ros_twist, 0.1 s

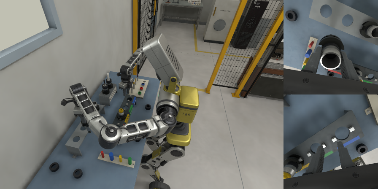R 368 -122 190, 0 1 -100, -36 -93 -1, 30. L 504 238 274, 1 1 -100, 13 -99 0, 39. Base. Camera 84 749 980, 14 -74 -66, -98 -21 3

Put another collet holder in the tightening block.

right_twist: {linear: {x: 0.013, y: -0.217, z: -0.044}, angular: {x: 0.01, y: 0.04, z: -0.52}}
right_gripper: {position: 0.030}
left_twist: {linear: {x: -0.187, y: -0.122, z: 0.014}, angular: {x: -0.02, y: 0.02, z: -0.19}}
left_gripper: {position: 0.028}
cmd_vel: {linear: {x: 0.000, y: 0.000}, angular: {z: 0.00}}
